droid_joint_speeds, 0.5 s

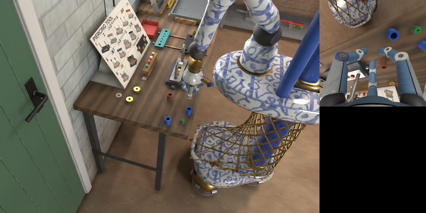R joints -41 32 -10 139 14 11 -17, 310 145 837, 0 -5 -100, 80 60 -3, 30, tips 0 -23 146, 20 11 147, -20 11 147. Torso joints 572. Base. Camera 230 1047 1745, 16 -64 -75, -96 -29 5

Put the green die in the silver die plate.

[-0.46, 0.20, 0.00, -0.39, 0.19, 0.17, 0.21, 0.79, 0.000, 0.000, 0.000, 0.000, 0.000, 0.000, 0.000, 0.000, 0.000, 0.000, 0.000, 0.000, 0.000]
